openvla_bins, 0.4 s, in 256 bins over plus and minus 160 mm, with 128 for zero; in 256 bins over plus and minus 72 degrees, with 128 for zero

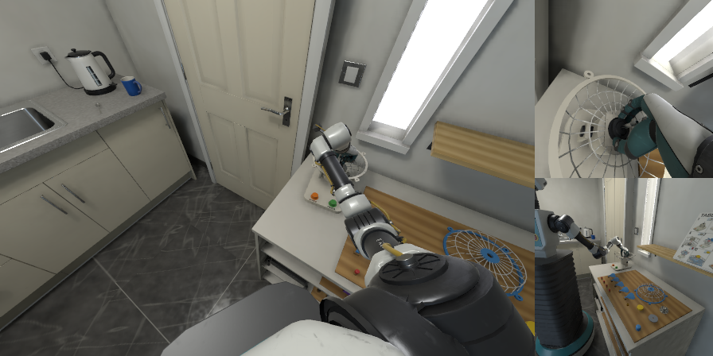R 304 -64 825, 0 67 74, 79 -46 42, 34, tips 15 23 124, 24 72 125, 6 72 125, -10 40 64, -21 39 58. Base. Head -26 47. Camera 705, 0 -67 -74

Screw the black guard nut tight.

128 128 128 128 144 145 48 129 131 127 128 127 128 127 126 128 128 128 127 129 129 126 128 128 128 128 128
